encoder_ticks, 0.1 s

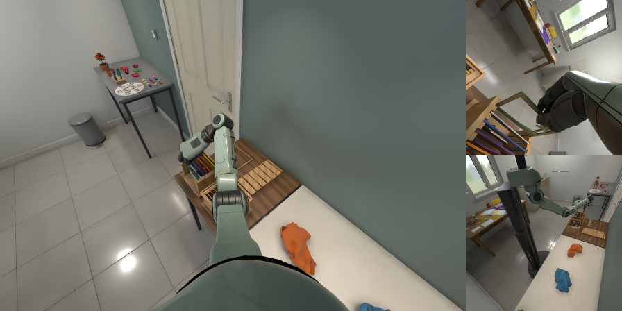R joints -22 43 64 53 -105 -115, 604 393 220, 16 42 -89, -81 57 13, 0, tips 19 46 149, 30 63 150, 8 65 150, -14 52 67. Torso joints 709. Base. Head 17 47. Camera 106 22 889, 65 20 -74, 29 -96 0
1800,2540,2772,2647,851,741,0,19,46,149,30,63,150,8,65,150,-14,52,67,709,0,0,2048,2238,2587

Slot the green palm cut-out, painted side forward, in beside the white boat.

1798,2544,2753,2641,858,734,0,22,59,145,29,56,147,8,59,147,-13,52,67,709,0,0,2048,2238,2587
